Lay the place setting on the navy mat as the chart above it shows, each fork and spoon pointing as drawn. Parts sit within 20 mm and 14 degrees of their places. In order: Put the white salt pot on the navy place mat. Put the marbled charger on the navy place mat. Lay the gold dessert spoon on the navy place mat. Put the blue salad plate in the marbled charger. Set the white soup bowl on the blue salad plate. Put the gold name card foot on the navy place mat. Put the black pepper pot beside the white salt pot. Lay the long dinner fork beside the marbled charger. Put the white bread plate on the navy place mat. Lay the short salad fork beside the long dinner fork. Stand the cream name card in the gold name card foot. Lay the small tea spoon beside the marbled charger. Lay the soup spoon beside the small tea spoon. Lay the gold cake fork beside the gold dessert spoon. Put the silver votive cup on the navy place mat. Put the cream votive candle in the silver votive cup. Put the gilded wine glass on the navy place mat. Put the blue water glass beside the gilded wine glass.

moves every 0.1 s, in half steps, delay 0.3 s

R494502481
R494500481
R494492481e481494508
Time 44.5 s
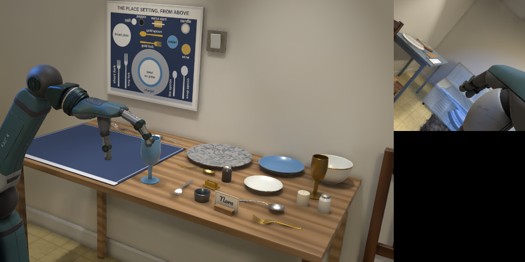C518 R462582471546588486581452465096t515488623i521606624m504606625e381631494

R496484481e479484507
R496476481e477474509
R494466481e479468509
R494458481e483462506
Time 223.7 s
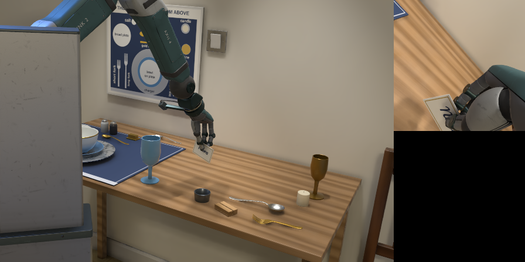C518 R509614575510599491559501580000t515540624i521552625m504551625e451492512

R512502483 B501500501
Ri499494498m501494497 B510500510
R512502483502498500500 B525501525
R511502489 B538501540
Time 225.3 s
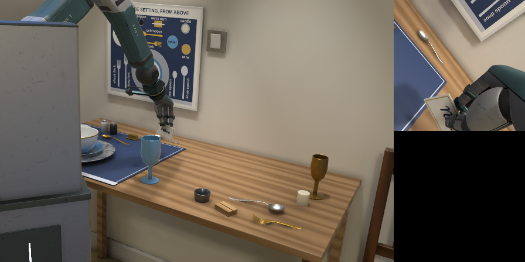C518 R475614628512599493547500588000t515540624i521553625m505550625e427492556

B555500500
B547500500
B536500500
B523500500
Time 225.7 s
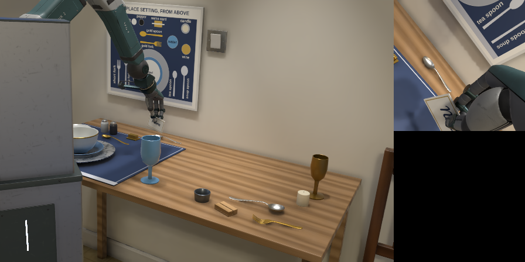C518 R466614649512599493547501588000t515540624i521553625m505550625e419492574

B511500501
B510500509
B521500522
R509502491 B533501535
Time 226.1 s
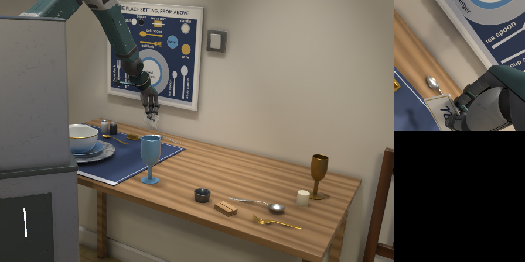C518 R461614662512599493547501588000t515540624i521553625m505550625e413492590

B536501538
B529501530
hold
R518506502
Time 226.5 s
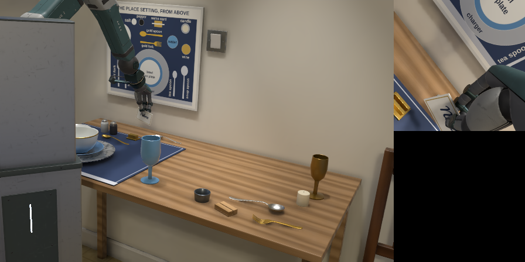C518 R446614677511599495538500592000t515540624i521553625m505550625e401492604

R516504498
hold
hold
hold
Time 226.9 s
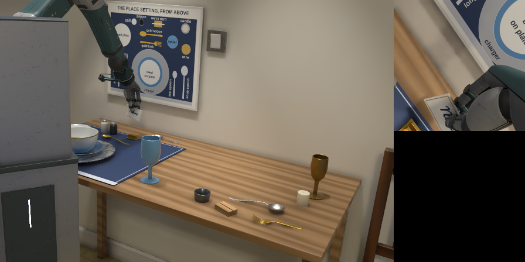C518 R442615682511599495536501593000t515540624i521553625m505550625e399494608

hold
hold
hold
hold
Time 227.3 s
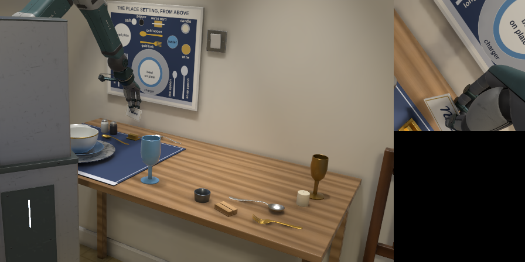C518 R441614682511599495536500593000t516540624i521553625m505550625e399493608

R499516496498496498500
R497534492499492494500
R497550492499492494500
R499554494
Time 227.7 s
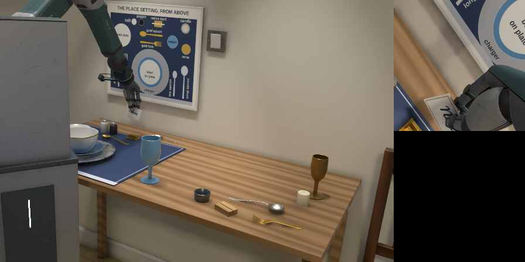C518 R441615682512599495535501594000t516540624i521553625m505550625e399494609

R499550496500498498500
R500542498
R500530500
R500522500
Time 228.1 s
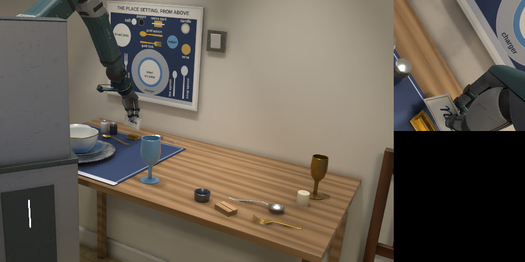C518 R440625680515599495532500595000t516540624i521553625m505550625e401498612

R500518500
R500518500
R498518500t499511496i500494498m500494497
R498516500
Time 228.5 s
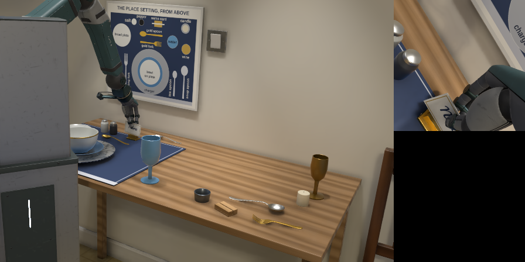C518 R440631680516599495532500595000t516540624i521553625m505550624e403503615

R500510500
hold
hold
Rt499508497i500496498m500496498
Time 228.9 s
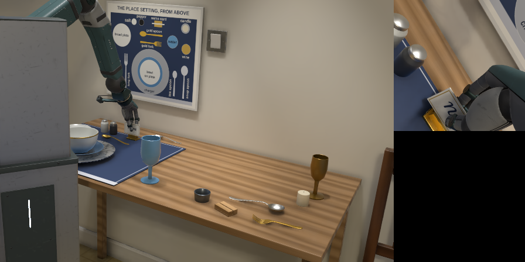C518 R440635680516599495532500595000t516540624i521553625m504550624e404506616

Rt500503499i500498499m500499499
Rt500499500i500501500m500501500
Rt500497500i500503500m500503500
Rt500495500i500505500m500505500
Rt500488500i500512500m500513500
Rt500492500i500510500m500512501
Ri500506500
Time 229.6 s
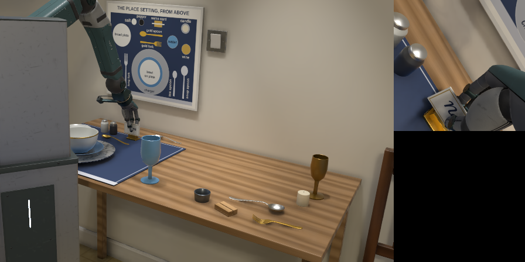C518 R440635680516599495532500595000t516538624i521555625m504551624e404506616

hold
hold
Rm500501500
hold
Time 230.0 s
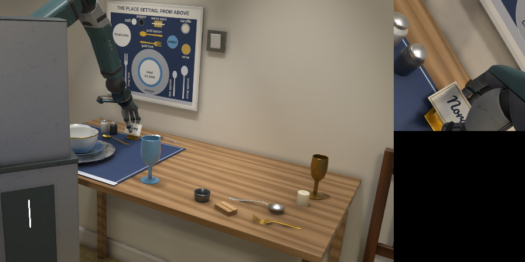C518 R440635680516599495532500595021t516529624i521565625m504564625e404506616

R500498500
R500488500
R502476500
R510460503499504504500
R521454507497512510500
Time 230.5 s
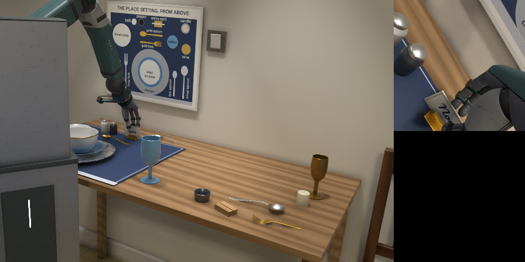C518 R440634680516599495532500595022t516528624i521565625m504565625e404505616

R550464519495528520500
R577484526494544529500
R583498529494550533500
R577500526494550533500
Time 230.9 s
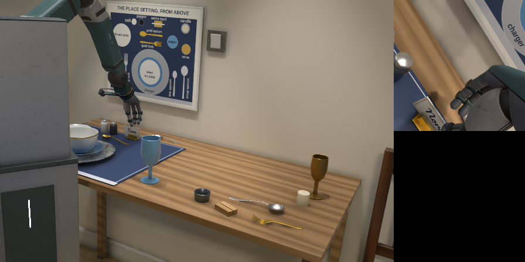C518 R444626681510599493538503592022t516528624i521565625m504565625e404502613

R570504521492546529500
R564510518493542523500
R556524515495538520500
R545534514496530516500
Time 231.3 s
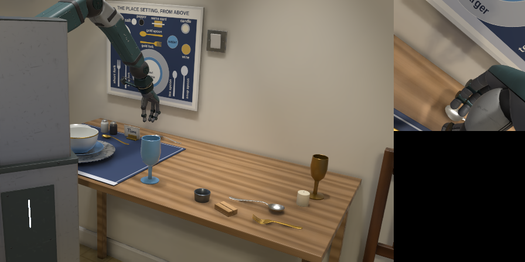C518 R460625688482598489566520572022t516528624i521565625m504565625e413514615

R527540508497518508500
R514540504500508502500
R504524501
R502508500
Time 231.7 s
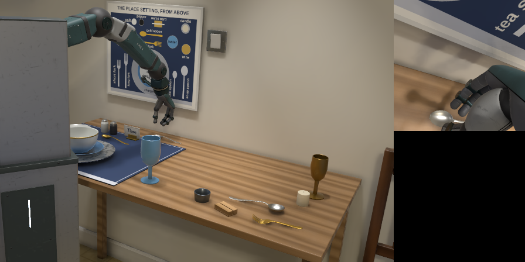C518 R469630691467594491578533554022t516528624i521565625m504565625e418527618

R500500500
R500498500500500500500
hold
R500500500
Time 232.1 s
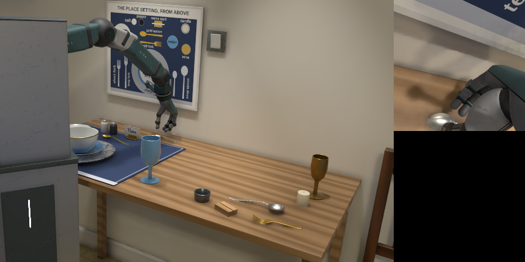C518 R471635691465593492579534551022t516528624i521565625m504565625e420533618

hold
hold
R498500502
R497500504
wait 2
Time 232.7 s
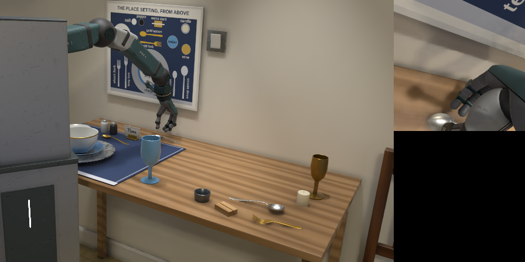C518 R471635691465593492579534551022t516528624i521565625m504565625e420533618

hold
R501520496
R501540496
R500542498
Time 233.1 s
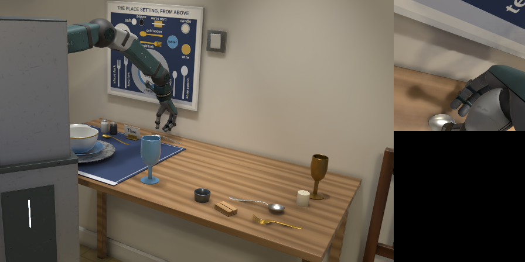C518 R471635692465593492579534551022t516528624i521565625m504565625e419533619

R500530500
R500516498
hold
hold
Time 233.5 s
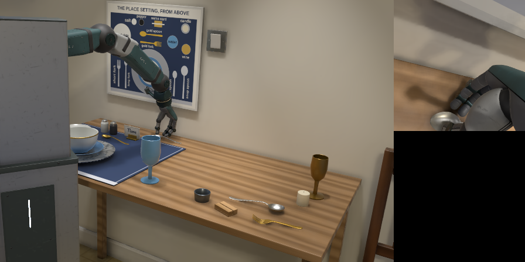C518 R471643691465593492579534551022t516528624i521565625m504565625e420538619

R500504500t500504500i500496500m500497501
R500506498
R498506498i500496500m500496500
Rt499503500i500496500m500496500
R498506500t499503500i500496500m500496500
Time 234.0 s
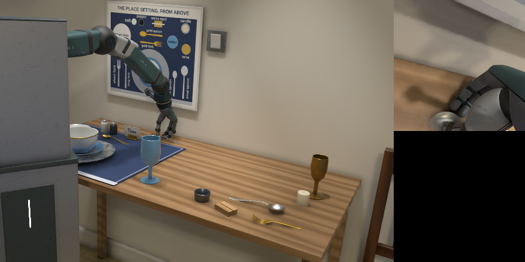C518 R471644691465593492579534551015t516531624i521562625m504561625e420539619

R498506500t500503501i500496501m500497501
Rt500504501i500497501m500497501
Rt500505500i500496500m500496501
Rt500506500i500495500m500495501
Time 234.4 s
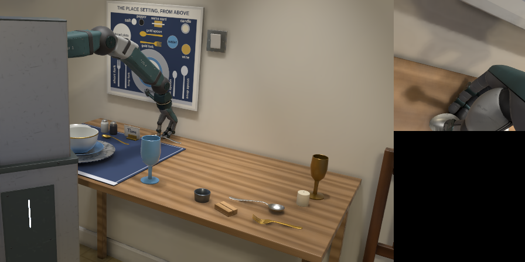C518 R471644691465593492579534551007t515534624i521557625m504556624e420540619

Rt500504499i500498500m500501500
R496492497t501509497i499496498m500500499
R498480498t501516493i499492495m500497497
R500460500t502519492i499488494m500493496
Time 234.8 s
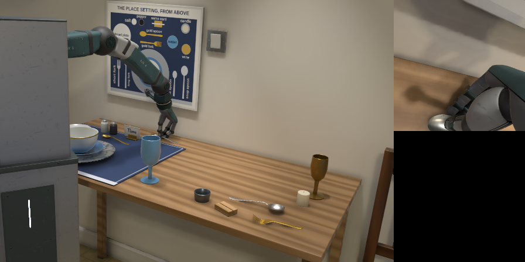C518 R471644691465593492579534551000t515538625i521552626m504551626e420540619

R500446500t502517493
R500444500
R500452500m501494497
R500472500
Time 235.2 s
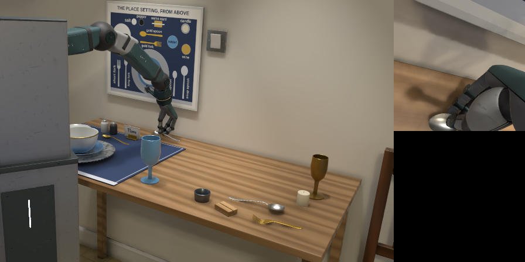C518 R471637691465593492579534551000t515541624i522552625m503552625e420534618

hold
hold
hold
R496476499
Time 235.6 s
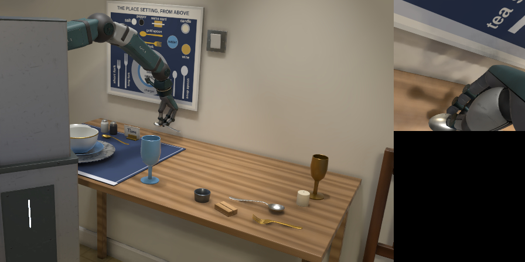C518 R471630691465593492579534551000t515541624i522552625m504552625e419529618

R486450498500504502500
R458434499501516506500
R424434496502526512500
R400452495502534516500
R387474497500540518500
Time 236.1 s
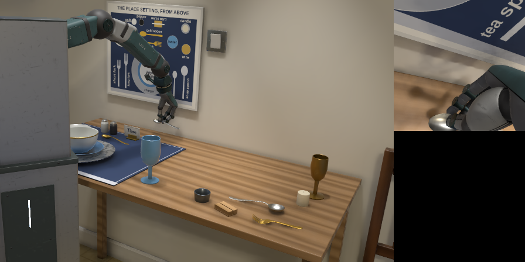C518 R469623691464593493580535549000t515541624i522552625m504552625e416520616

R381486497499542520500
R379488496498542518500
R379486496496538516500
R385488497496530514500
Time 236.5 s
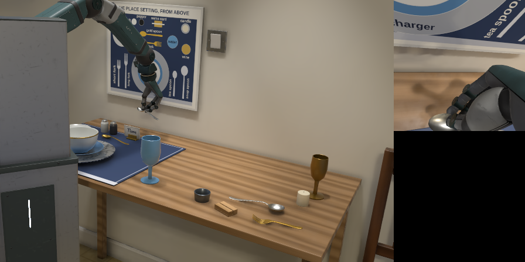C518 R446614691453588506586544527000t515541624i522552625m504552625e405505615

R405492500497520510500
R434494499497512506500
R466496502497504504500
R488498500
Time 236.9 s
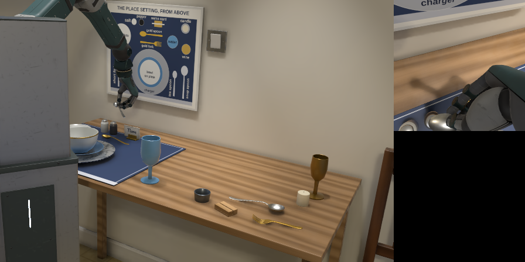C518 R423612690447583517585553505000t515541624i522552625m504552625e396498614

hold
hold
B499500501
B494500511
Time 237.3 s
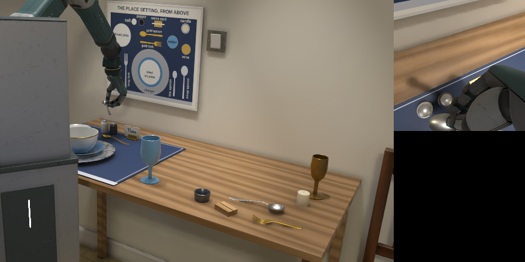C518 R414611690445582519583556500000t515541624i522552625m504552625e392496614

B485500526
B479499537
R501498496 B481499536
B489500522
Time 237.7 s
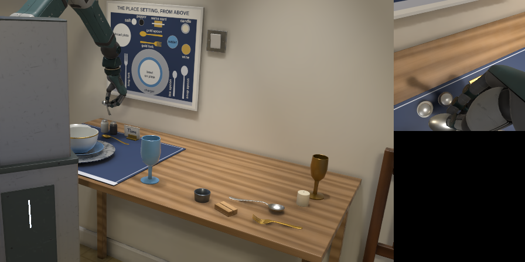C518 R414611690445582518583556501000t515541624i522552625m504552625e392496613

R505488478 B488500505
B476500498
B465500500
B464500502
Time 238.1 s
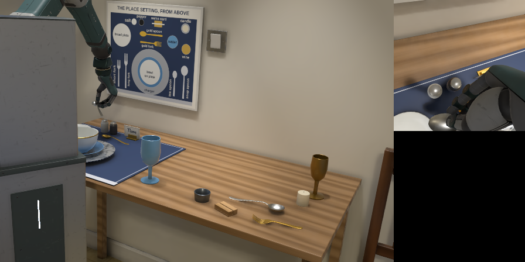C518 R404611687444582513583555508000t515541624i522552625m504552625e389494607

B473500502
B487500500
B490500491
B479500475
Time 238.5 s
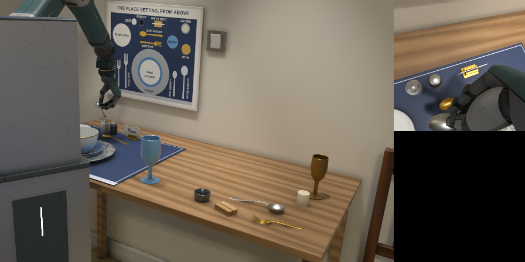C518 R412610675445582514583555507000t515541624i522552625m504552625e397494596

R473492490 B463501460
B451502450
R499500496500502498500 B445502444
B442503442
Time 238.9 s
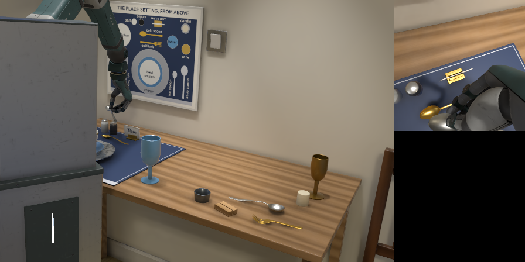C518 R424612670443581515582557505000t515541624i522552625m504552625e402493589

B442503440
B446502445
Ri498487495m501493497 B454502454
B467501465
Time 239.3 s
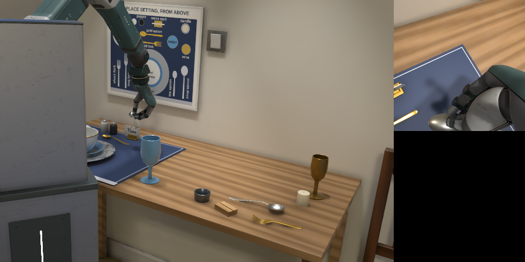C518 R454610642449583524584554491000t515541624i522552625m504552625e426494566

B481500480
R506504497
R498500498
hold
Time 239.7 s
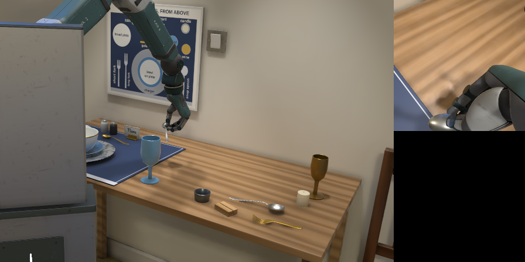C518 R483610612453582532581555479000t515541624i521552625m504552625e443494542

hold
hold
hold
hold
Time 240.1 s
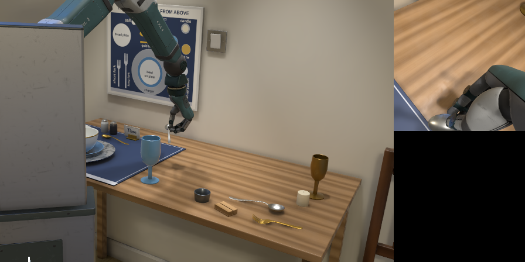C518 R484611611453582532581555478000t515540624i520552625m504552625e443494540

R507502493
hold
hold
R499500508501502504500t502515495i500489495m500494497
